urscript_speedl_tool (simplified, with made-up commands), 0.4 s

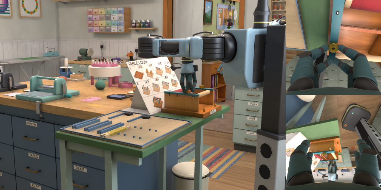R 494 246 2011, -34 88 -34, 71 0 -71, 112, tips 19 -66 131, 19 66 131, -19 66 131, -19 -66 131. L 230 302 1751, 7 100 -4, 46 0 89, 18, tips 19 17 130, 19 -18 131, -19 -6 127, -19 5 127. Base. Camera 435, 0 18 98, 100 0 0

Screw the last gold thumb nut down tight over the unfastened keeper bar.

right: speedl(in_tool([0.000, 0.000, 0.000, 0.00, 0.00, 0.00]), a=5)
right: rq_move(0)
right: set_thumb([0.000, 0.000, 0.000])
right: set_index([0.000, 0.000, 0.000])
right: set_middle([0.000, 0.000, 0.000])
right: set_ring([0.000, 0.000, 0.000])
left: speedl(in_tool([0.017, -0.033, -0.001, 0.19, -0.01, 2.09]), a=5)
left: rq_move(247)
left: set_thumb([0.000, 0.000, 0.000])
left: set_index([0.000, 0.000, 0.000])
left: set_middle([0.000, 0.000, 0.000])
left: set_ring([0.000, 0.000, 0.000])
set_base([0.000, 0.000, 0.000])
